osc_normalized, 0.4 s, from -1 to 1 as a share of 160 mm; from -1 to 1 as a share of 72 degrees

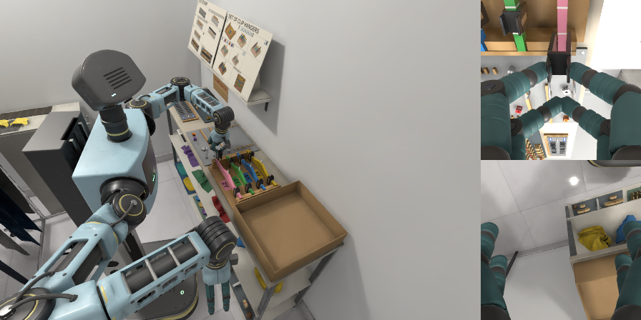R 290 -376 214, 0 0 -100, 0 100 0, 112, tips 19 -66 131, 19 66 131, -19 66 131, -19 -66 131. L 382 261 145, -7 26 -96, -96 -27 0, 13, tips 19 13 129, 19 -17 131, -19 -3 126, -19 5 127. Base. Camera 260 -618 874, 20 71 -67, 98 -20 7

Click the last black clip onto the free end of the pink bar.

[-0.001, 0.000, 0.000, 0.000, 0.000, 0.000, -1.00, 0.000, 0.000, 0.000, 0.000, 0.000, 0.000, 0.000, 0.000, 0.000, 0.000, 0.000, 0.000, 0.007, -0.026, -0.095, 0.000, 0.000, 0.000, 1.00, 0.000, 0.000, 0.000, 0.000, 0.000, 0.000, 0.000, 0.000, 0.000, 0.000, 0.000, 0.000, 0.000, 0.000, 0.000]
